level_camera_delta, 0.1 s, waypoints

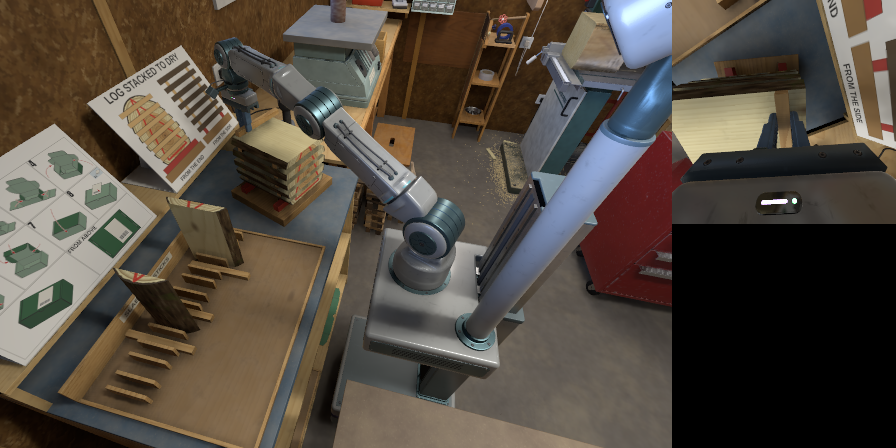R -285 567 957, 0 100 0, -82 1 57, 17. Base. Camera 844, 1 73 68, 100 -2 0

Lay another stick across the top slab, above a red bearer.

R499508500500499500483 B501500500
